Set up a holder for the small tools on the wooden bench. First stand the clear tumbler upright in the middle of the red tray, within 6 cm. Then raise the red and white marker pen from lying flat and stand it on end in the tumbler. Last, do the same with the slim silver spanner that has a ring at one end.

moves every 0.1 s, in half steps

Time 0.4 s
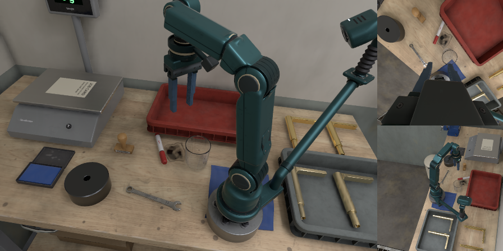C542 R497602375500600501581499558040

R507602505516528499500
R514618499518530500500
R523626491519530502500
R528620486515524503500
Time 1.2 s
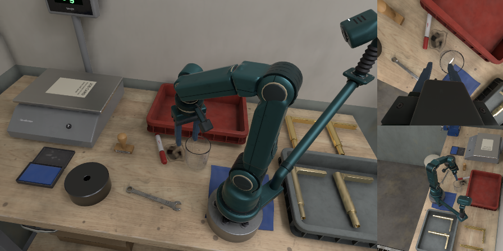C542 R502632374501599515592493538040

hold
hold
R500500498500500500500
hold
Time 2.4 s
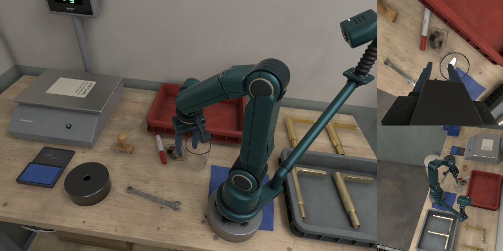C542 R503642375500599515592494538040

R501538504
R500524502
hold
hold
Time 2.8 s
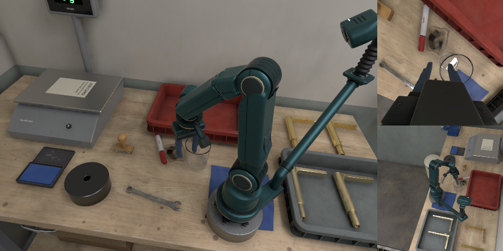C542 R503646375500599515592494538040

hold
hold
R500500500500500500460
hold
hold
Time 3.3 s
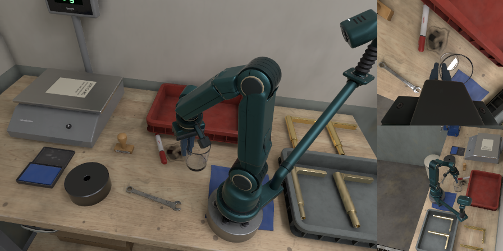C542 R503646375500599515592494538004

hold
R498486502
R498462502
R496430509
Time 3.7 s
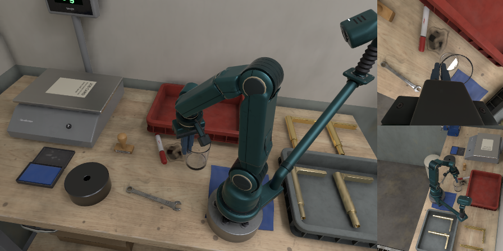C542 R503644375500599515592494538004

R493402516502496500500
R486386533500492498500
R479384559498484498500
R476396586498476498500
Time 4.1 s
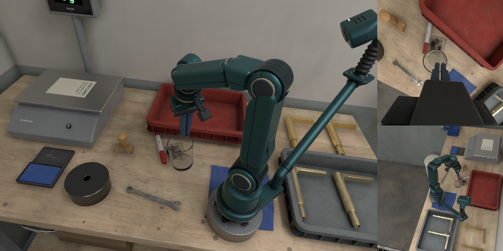C542 R500627381500599515590494543000

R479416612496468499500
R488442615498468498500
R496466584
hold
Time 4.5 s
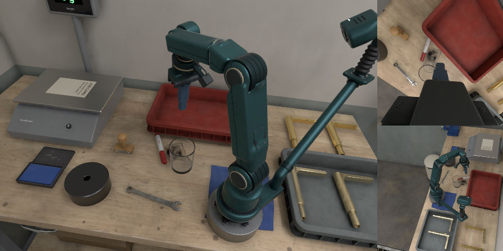C542 R498618396498599512583495555000

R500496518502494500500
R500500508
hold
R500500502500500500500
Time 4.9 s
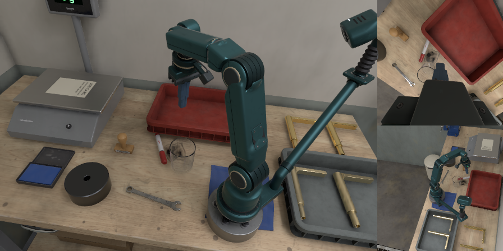C542 R498617398498599513582494557000

hold
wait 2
R509506482499506504540
R519516464497510507500
R531530441496518511500
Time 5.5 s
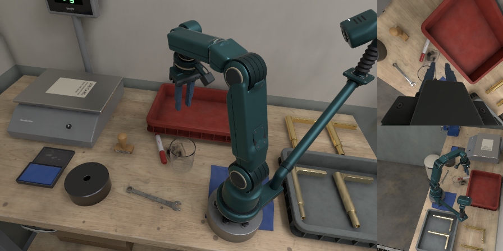C542 R499618396497599512583496555039

R539544427496522513500
R543554420496524513500
R545558420496524511500
R538560433496520509500
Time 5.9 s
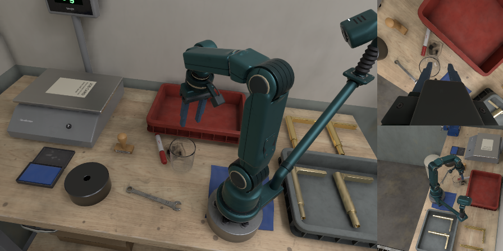C542 R505625385491599512589503545040

R529556449495516507500
R518540470
hold
hold
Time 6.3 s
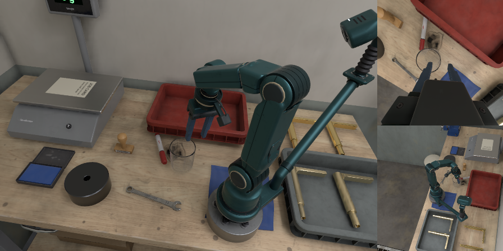C542 R509632378489599511592506538040

R502504498
hold
hold
R498522500
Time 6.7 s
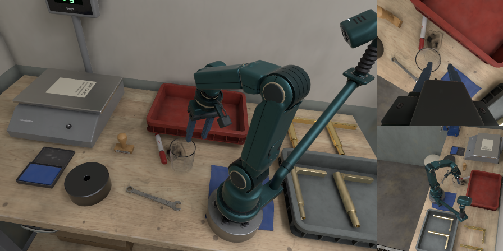C542 R509633378489599510592506538040

R498544502
R497560505
R497562505
R495556505
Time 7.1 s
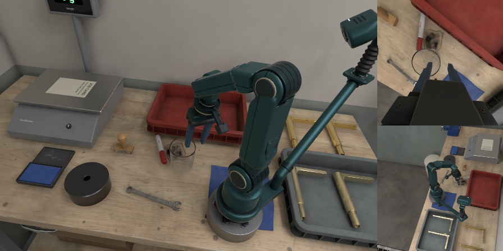C542 R509640379489599510592506538040

R497546505
R496530503
hold
R500506500
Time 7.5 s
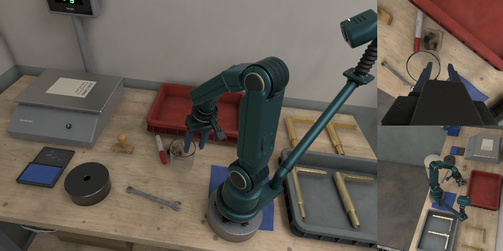C542 R508646379489599510592506538040

hold
hold
hold
R500500500500500500460
hold
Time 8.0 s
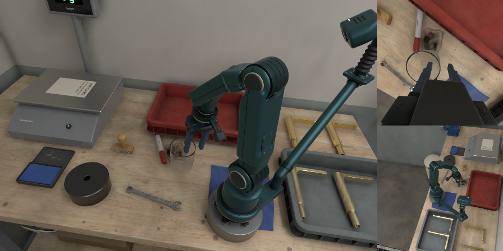C542 R508646379489599510592506538028

hold
hold
R500488500
R498466502
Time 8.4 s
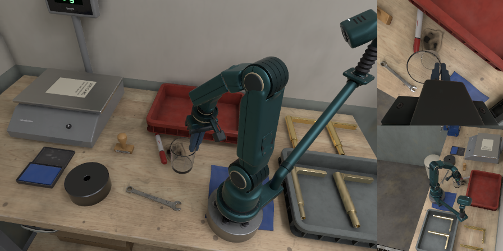C542 R508646379489599510592506538004

R495438507500502500500
R494412513500504500500
R494394530500512502500
R494388554500522502500
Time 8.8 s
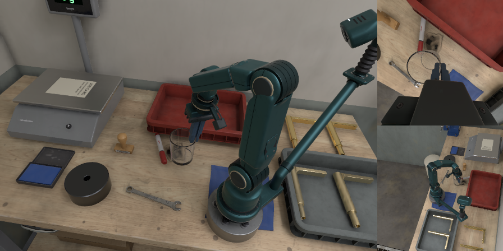C542 R508635381490599510593506537004

R496394580500532502500
R500408602500540500500
R507428615502544500500
R514448622502548500500
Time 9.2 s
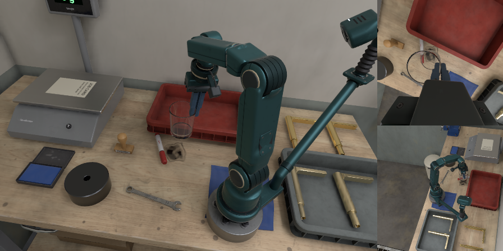C542 R507620394492599511598506519004

R524470622502550502500
R534488620502550502500
R545510615502550502500
R555528611502550500500
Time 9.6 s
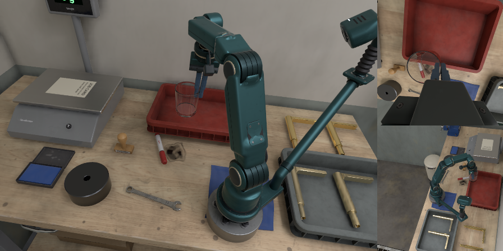C542 R511617411495599513600506496004

R561546604502548500500
R566562595504546499500
R558572576504538499500
R543578551502528500500
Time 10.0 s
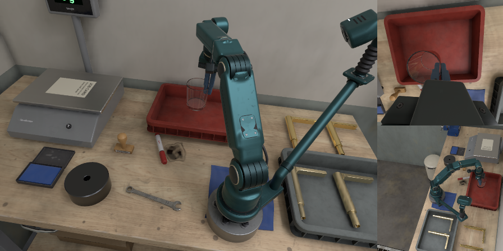C542 R520624426499599514595506470004

R524566528
R511544512
R503520505502502502500
hold
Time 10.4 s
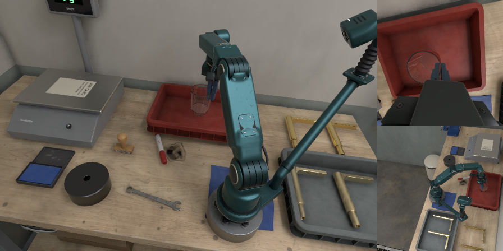C542 R524634431500599515592505462004

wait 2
R500498500
hold
R500510500
R500530500
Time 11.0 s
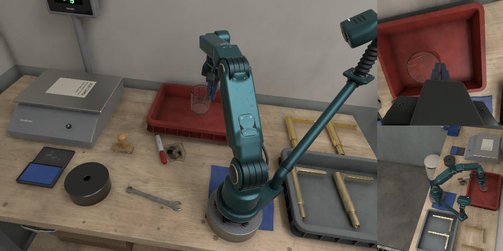C542 R524634431500599515592506462004

R500546500
R500550500
R500540500
hold
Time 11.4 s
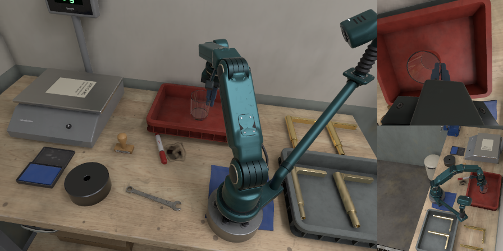C542 R524642431500599515592506462004

hold
hold
hold
R500502500500500500536
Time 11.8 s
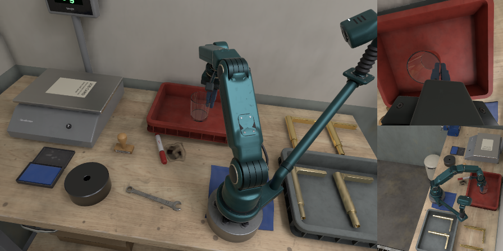C542 R524643431499599515592506462004

R498504500
hold
hold
hold
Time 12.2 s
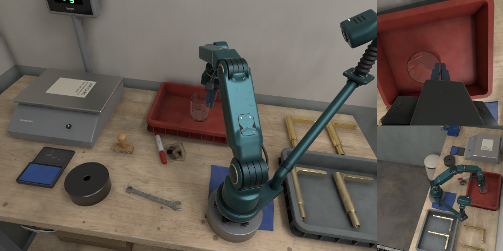C542 R524643431499599515592506462009

R500502500
hold
hold
R499468496
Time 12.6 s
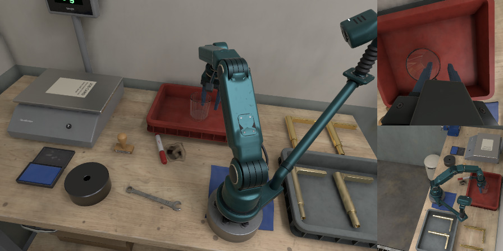C542 R524643431499599515592506462040

R496436491
R479406478500494498500
R456400464500488498500
R424426446501478496500
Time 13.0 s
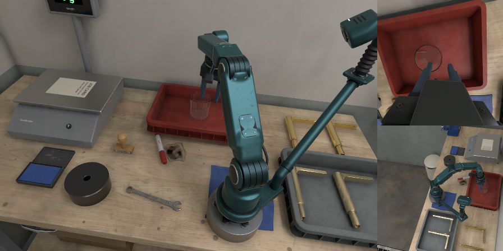C542 R522632429500599515593506464040

R397464433501470496500
R384500417501464494500
R382522407501460496500
R390532396501458496500
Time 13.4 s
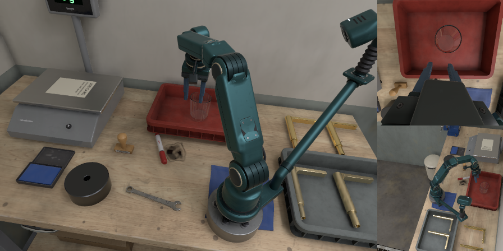C542 R505628417500599516598503480040

R400538385501456496500
R412542375501454496500
R425546368500452498500
R441550365500452498500
